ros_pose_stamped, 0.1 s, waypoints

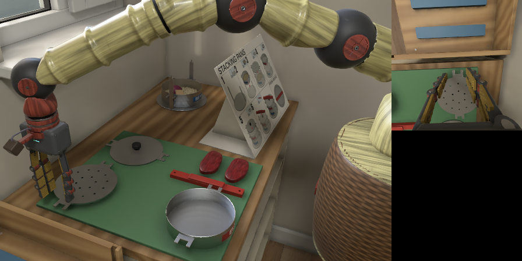R 713 469 75, 1 0 -100, 99 12 1, 52. Base. Camera 119 876 626, 42 -75 -51, -87 -50 2
pose: {position: {x: 0.7125, y: 0.4693, z: 0.0750}, orientation: {x: 0.662, y: 0.749, z: 0.004, w: 0.003}}
gripper: {position: 0.0520}
base: {forward: 0.0000, left: 0.0000, turn_left: 0.000}

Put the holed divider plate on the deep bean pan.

pose: {position: {x: 0.7108, y: 0.4683, z: 0.0750}, orientation: {x: 0.666, y: 0.746, z: 0.005, w: 0.002}}
base: {forward: 0.0004, left: -0.0003, turn_left: 0.000}
